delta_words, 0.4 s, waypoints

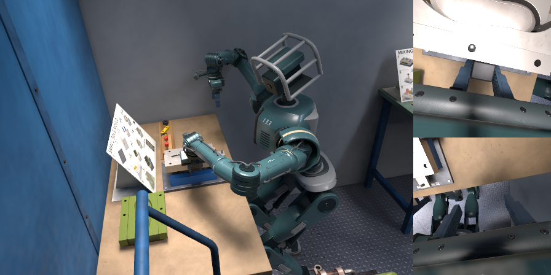R -18 771 1478, 0 100 0, -19 0 98, 78. L -123 904 1130, -6 92 39, 99 0 15, 35. Base. Camera 1818, -5 55 83, 100 8 0

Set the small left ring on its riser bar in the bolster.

R right 0 L right 1 down 28 near 4 tipaway 1 close 35 B500500500
